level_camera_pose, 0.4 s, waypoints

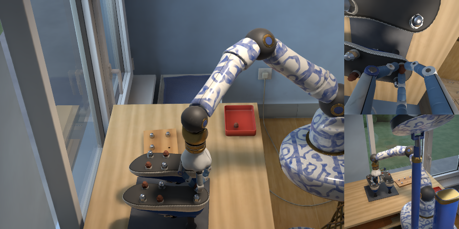R 14 1103 1101, 0 100 -1, 94 -1 -34, 16, tips 0 -15 146, 14 8 147, -14 8 146. Base. Camera 1278, -3 60 80, 100 6 0
R504776525500600499594499466016t500500500i500500500m500500500 B500500500

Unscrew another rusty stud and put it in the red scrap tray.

R504775525500600499589500455027t500494500i507503499m495503500
